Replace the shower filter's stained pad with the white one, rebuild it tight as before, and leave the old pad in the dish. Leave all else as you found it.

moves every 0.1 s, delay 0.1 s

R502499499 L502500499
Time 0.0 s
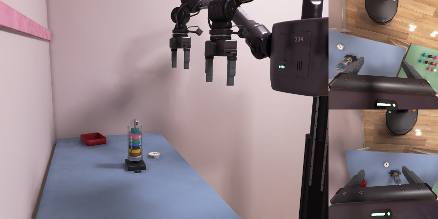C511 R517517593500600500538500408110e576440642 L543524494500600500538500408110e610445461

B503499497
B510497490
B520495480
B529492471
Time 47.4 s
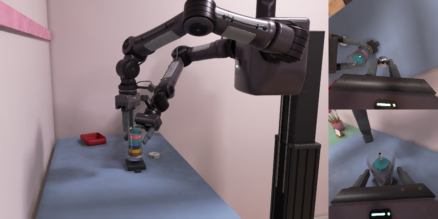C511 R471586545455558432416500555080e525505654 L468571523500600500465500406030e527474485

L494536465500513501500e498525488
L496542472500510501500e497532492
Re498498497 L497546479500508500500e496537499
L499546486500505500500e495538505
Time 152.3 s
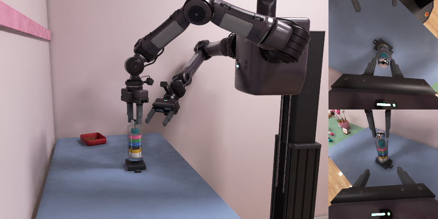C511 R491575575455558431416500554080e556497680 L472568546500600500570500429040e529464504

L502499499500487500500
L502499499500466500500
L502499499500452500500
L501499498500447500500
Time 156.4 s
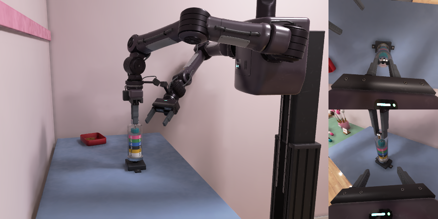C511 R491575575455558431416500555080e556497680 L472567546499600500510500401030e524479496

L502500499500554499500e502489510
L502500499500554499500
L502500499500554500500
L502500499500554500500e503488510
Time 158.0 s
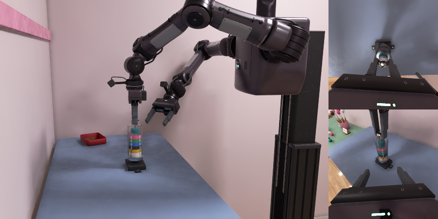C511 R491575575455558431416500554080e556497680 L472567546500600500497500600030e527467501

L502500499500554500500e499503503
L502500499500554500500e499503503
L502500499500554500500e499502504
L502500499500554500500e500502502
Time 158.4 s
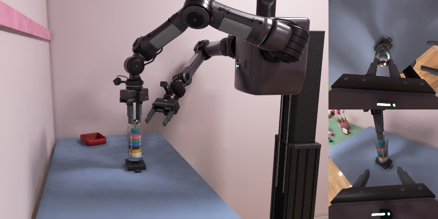C511 R491574575455557431416500555080e556497680 L472567546500600500572500570030e527467501

L502500499500554500500e499503503
L502500499500554500500e499503504
L502500499500554500500e499504502
L502500499500553500500
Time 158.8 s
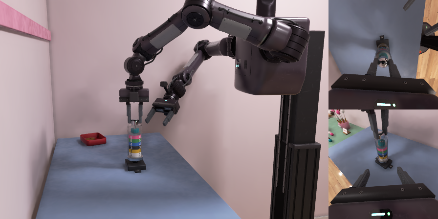C511 R491575575455558431416500554080e556497680 L472567546500600500599500483030e527467501

L502500499500553500500
L502500499500542500500
L502500499500520500500
hold
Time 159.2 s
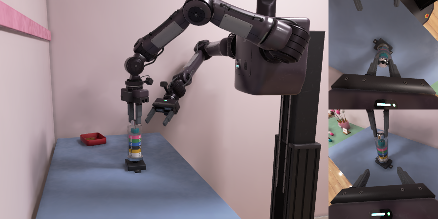C511 R491575575455557431416500554080e556497680 L472567546500600500569500427030e529464504

hold
L502500499500500500510
hold
hold
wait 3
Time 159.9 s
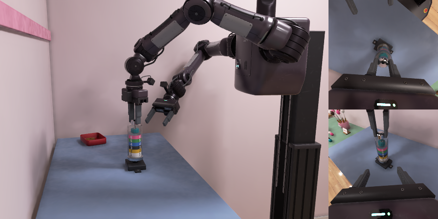C511 R491575575455558431416500554080e556497680 L472567546500600500565500424030e529464504

hold
hold
L501498499500496501500
L501499499500477501500
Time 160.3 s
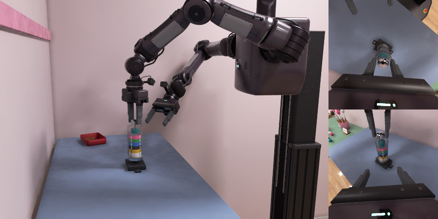C511 R491575575455558431416500555080e556497680 L472568546500600500566500425040e529464504

L501499499500457500500
L501499498501448500500
L501499498501447500500
L501499499500447500500
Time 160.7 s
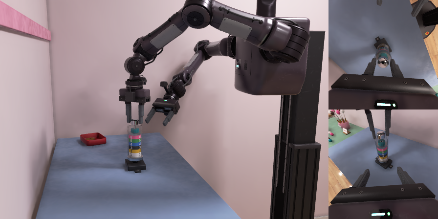C511 R491575575455558431416500555080e556497680 L472567546500600500595500470040e527468501

L501499499500447500500
L502500500500447500500
L502500499500447500500
L502499499500447500500
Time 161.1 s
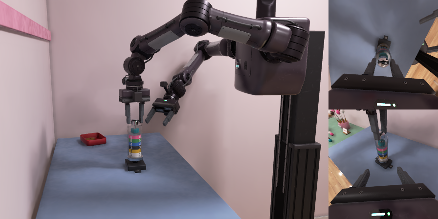C511 R491575575455558431416500555080e556497680 L472567546500600500587500550040e525474498

L502499499500447500500e499505502
L502500499500447500500e500500504
L501499499500447501500e500499504
L501499499500447500500e500501503
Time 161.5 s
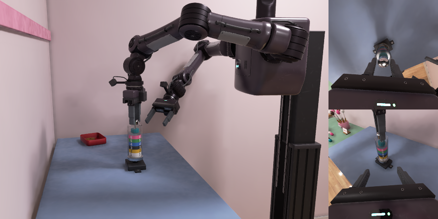C511 R491575575455558431416500554080e556497680 L472568546500600500523500597040e525477497

L502499499500447500500e499503504
L502500499500447500500e499503504
L502499499500447500500e500500504
L502499499500447500500e500501503
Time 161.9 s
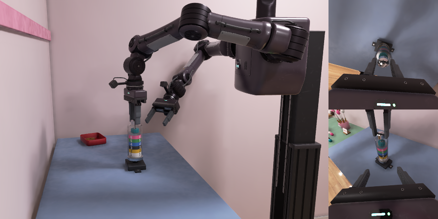C511 R491574575455557431416500554080e556497680 L472568546500600500444500583040e525477497

L502499499500447500500e499503504
L501499499500447500500e500501503
L501499499500447501500e500500503
L502500499500447500500e500501503
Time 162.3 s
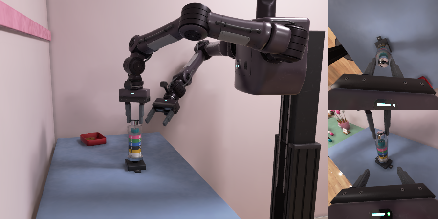C511 R491575575455558431416500555080e556497680 L472567546500600500400500506040e525476497

L502500499500446500500e499504504
L501499499500447500500e499504504
L502499499500447500500e500501503
L502499499500447500500e500500504
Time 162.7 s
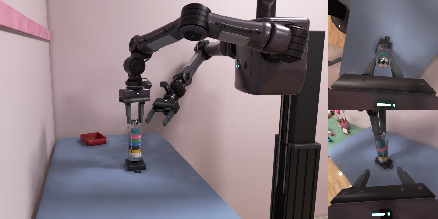C511 R491574575455557431416500555080e556497680 L472567546500600500421500439040e525477497

L502499499500447500500
L501499499500447501500e498510500
L501500498500450501500
L502499499501469500500
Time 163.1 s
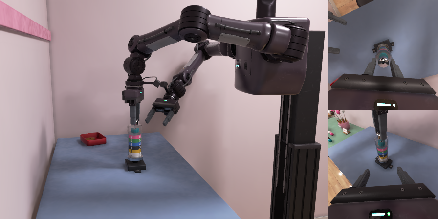C511 R491574575455557431416500555080e556497680 L472567546500600500491500400040e524479497

L502500499
L502499499500499500500
L502499499500500500460
hold
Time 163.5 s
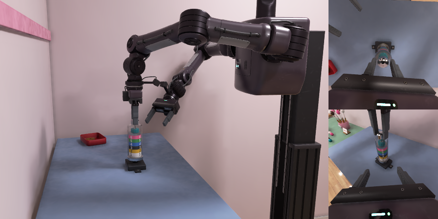C511 R491575575455558431416500554080e556497680 L472567546500600500519500402040e524481496

hold
hold
hold
hold
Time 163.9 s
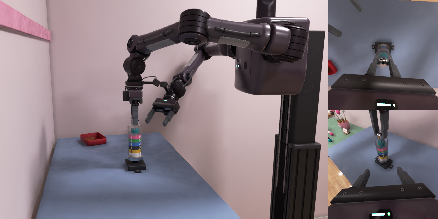C511 R491575575455558431416500555080e556497680 L472567546500600500519500402031e524481496

L501499499500504500500e501496505
L501499499500523500500e502488509
L501499499500544501500
L501499499500552500500
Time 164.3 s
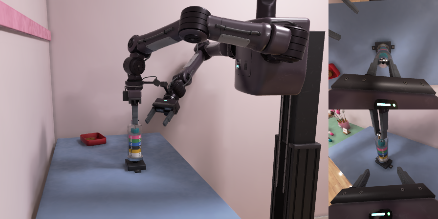C511 R491574575455558431416500554080e556497680 L472567546500600500494500400030e525476497

L501499499500554500500
L501499499500554500500
L501499499500554500500e504486510
L501499499500554501500
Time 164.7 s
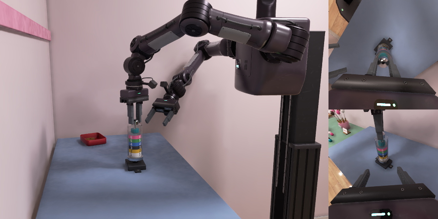C511 R491575575455558431416500554080e556497680 L472567546500600500422500437030e526471500

L502499499500554500500
L502499500500553500500e501497506
L502499500500554500500e499503503
L502499500500554500500e499503502
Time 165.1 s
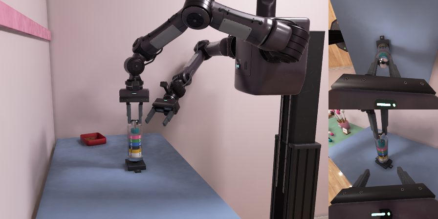C511 R491575575455558431416500554080e556497680 L472567546500600500400500505030e527468501

L502499500500554500500
L502499499500554500500e500501503
L502499499500554500500e499504501
L502499499500553500500e499503502
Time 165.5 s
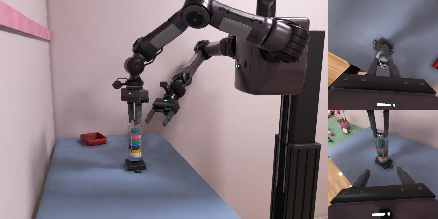C511 R491575575455558431416500554080e556497680 L472568546500600500437500577030e527467501

L503499499500554500500e499503502
L503499499500554500500e499503503
L503499499500554500500e499503503
L503499499500554500500e499502505
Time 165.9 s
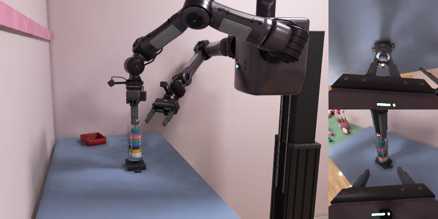C511 R491575575455558431416500555080e556497680 L472568546500600500514500599030e527467501

L503499499500554500500e499502504
L503499499500554500500e499502504
L502499498499553500500e499503505
L502499498499554500500e499504503
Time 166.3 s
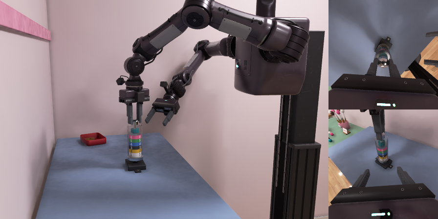C511 R491575575455558431416500555080e556497680 L472568546500600500588500547030e527467501

L502499498500554500500e499504502
L502499498500554500500e499502503
L502499498500554500500
L502499498500554500500
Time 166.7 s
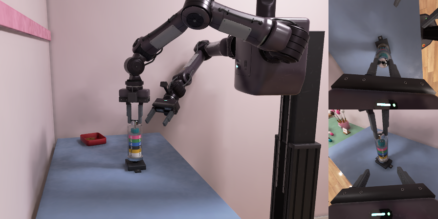C511 R491574575455557431416500555080e556497680 L472568546500600500597500476030e527468501

L502499498500550500500
L501499498500531500500e502498507
hold
hold
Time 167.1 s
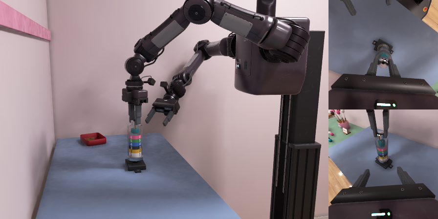C511 R491575575455558431416500554080e556497680 L472568546500600500560500420030e529464504

hold
L501499498500500500510
hold
hold
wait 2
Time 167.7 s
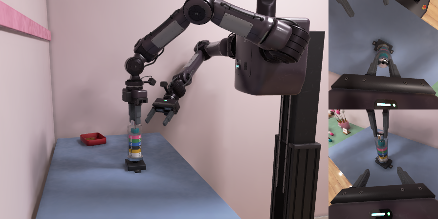C511 R491575575455557431416500555080e556497680 L472568546500600500560500420030e529464504

hold
L502500500500496501500
L502500500500477501500
L502499500500457500500
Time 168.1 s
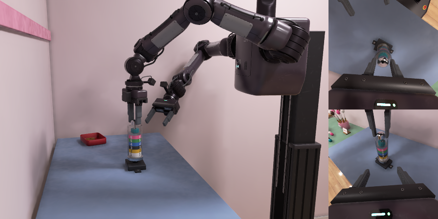C511 R491575575455558431416500554080e556497680 L472568546499600500566500425040e529465503

L501499499500448500500
L501499498500447500500
L502500499500447500500
L502499499500447500500
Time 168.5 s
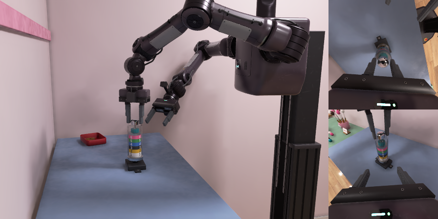C511 R491575575455558431416500555080e556497680 L472568546500600500600500493040e526471500

L502499499501447500500
L502499499500447501500
L502500499500447500500
L501500499500447500500e498508503
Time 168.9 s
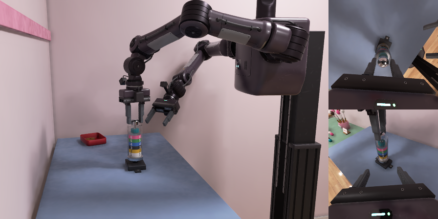C511 R491575575455558431416500555080e556497680 L472568546500600500573500569040e525477497

L501500499500447500500e500500504
L502499500500447501500e500498505
L502499499500447500500
L502498499500447500500e499504504
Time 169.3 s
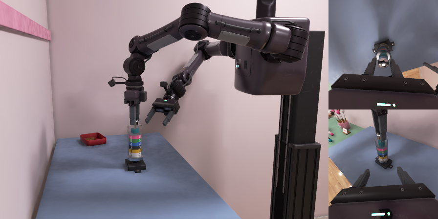C511 R491575575455558431416500554080e556497680 L472568546500600500510500600040e525477497

L502500498500447500500e500499505
L501499499500447501500e500499503
L501499499500447501500e500500503
L502499499500447500500e500502503
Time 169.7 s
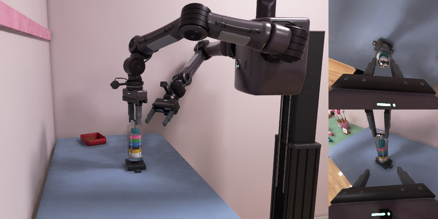C511 R491574575455557431416500555080e556497680 L472568546500600500434500575040e525477497

L502499499500447500500e499504504
L502499499500447500500e499503504
L502500499501446500500e500499503
L502500499501447500500e500500502
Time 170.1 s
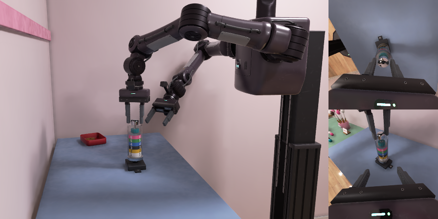C511 R491574575455557431416500555080e556497680 L472568546500600500400500503040e525477497

L501499499500447500500e499504504
L501499499500447500500e500501503
L502499499500446500500e500499505
L502499499500446500500e499504503
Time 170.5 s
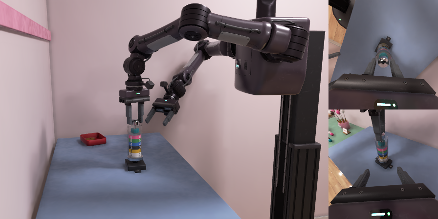C511 R491575575455558431416500555080e556497680 L472568546500600500438500422040e525476497

L502499499500447500500
L501500498500451500500
L501500498500470500500
L502500499500490500500
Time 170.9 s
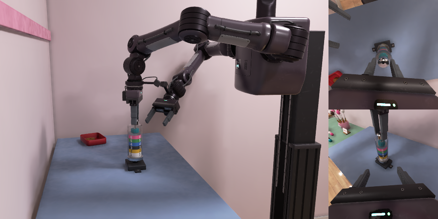C511 R491575575455558431416500555080e556497680 L472568546500600500502500400040e524480496

hold
L502499499500500501460
hold
hold
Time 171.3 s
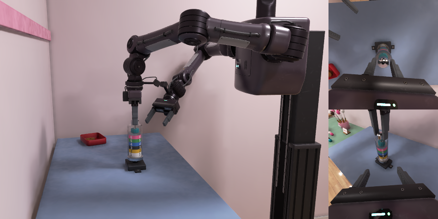C511 R491575575455557431416500554080e556497680 L472568546500600500512500401040e524481496

hold
hold
hold
L502499499500504500500e500497506
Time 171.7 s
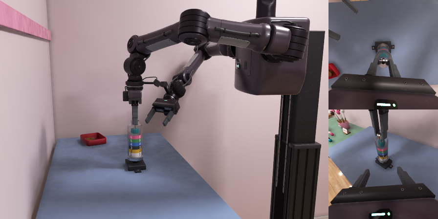C511 R491575575455558431416500555080e556497680 L472568546499600500512500401030e524481496

L502499499500523500500e501493506
L502499499500544500500
L502499499500552500500
L502499499500554500500e502487511
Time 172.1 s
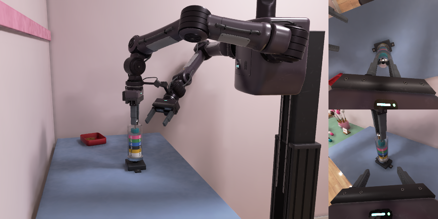C511 R491575575455558431416500554080e556497680 L472568546499600500477500403030e525478496

L502499499500554500500
L502499499500554500500
L502499500500554500500
L502499500499554500500e504488513
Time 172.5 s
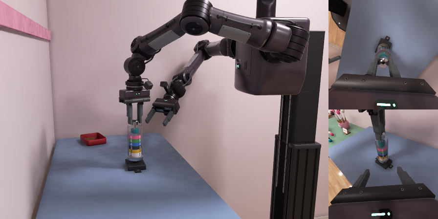C511 R491575575455558431416500554080e556497680 L472568546500600500408500461030e526471499

L502499500499554500500e503492511
L502499500500554500500e500499506
L502499500500553500500e499502503
L502499499500553500500e499503503
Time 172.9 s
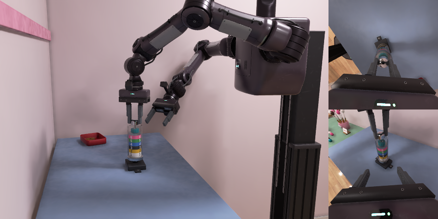C511 R491574575455557431416500554080e556497680 L472568546500600500409500542030e527468501

L502499499500554500500e500501504
L502499499500554500500e499503504
L503499499500554500500e499502504
L503499499500554500500e499502504
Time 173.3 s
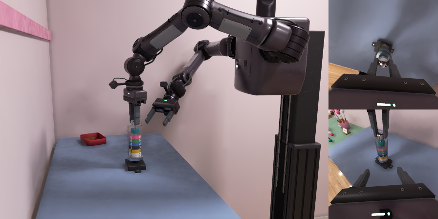C511 R491575575455558431416500555080e556497680 L472568546500600500460500592030e527468501

L503499499499554500500e499504503
L503499499499553500500e499504504
L503499499500553500500e500500505
L503499499500554500500e500500504
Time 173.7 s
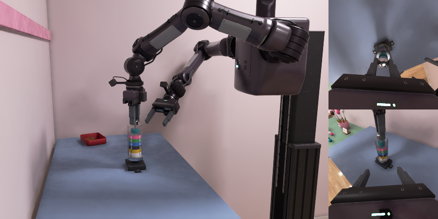C511 R491575575455558431416500555080e556497680 L472568546500600500541500591030e527468501

L502499499499554500500e499503504
L502499499499554500500e499504504
L502499499500554500500e499504503
L502499499500553500500e499504502
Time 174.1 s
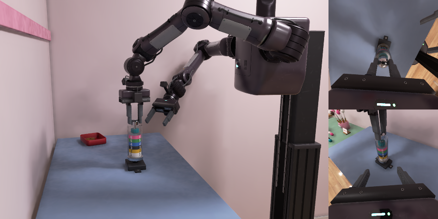C511 R491575575455558431416500554080e556497680 L472568546500600500595500531030e527468501

L502499498500554500500e499502503
L502499499500554500500
L502499499500554500500e503493509
L502499499500550500500
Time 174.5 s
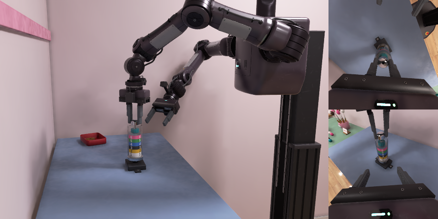C511 R491574575455557431416500554080e556497680 L472568546500600500582500442030e528466503

L502499499500531500500
hold
hold
L501499499500500500500
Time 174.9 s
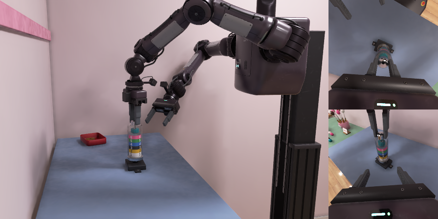C511 R491575575455558431416500554080e556497680 L472568546500600500554500416030e529464504

hold
L501499499500500500510
hold
hold
hold
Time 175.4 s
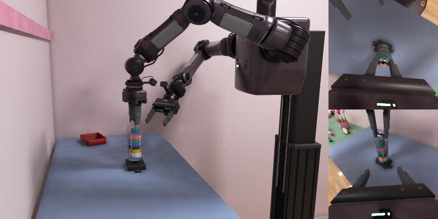C511 R491575575455558431416500555080e556497680 L472568546500600500554500416040e529464504

L502499498500496500500
L502499499500477501500
L502500499500457501500
L501499499500448500500
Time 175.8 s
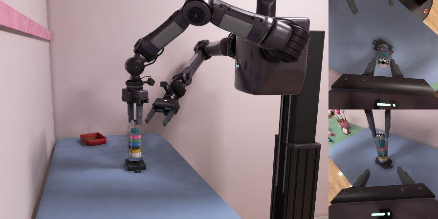C511 R491575575455558431416500555080e556497680 L472568546499600500580500439040e528466502

L501499498500447500500
L502500499500447500500
L502500499500447500500
L502499499500447500500
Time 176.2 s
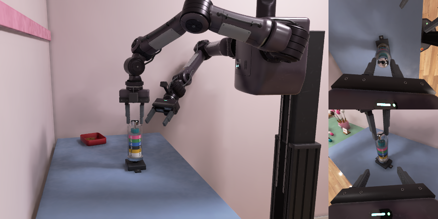C511 R491575575455558431416500554080e556497680 L472568546500600500600500507040e526471500

L502499499500447500500
L502499499500447501500
L501499499500448501500e499507500
L501500499501447500500e500500503
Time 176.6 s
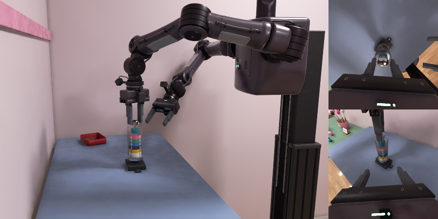C511 R491575575455558431416500554080e556497680 L472568546500600500555500584040e525477497

L502499499500447500500e500500504
L502499499500447500500e499503504
L502500500500447500500e500502503
L501499499500447500500e500501503
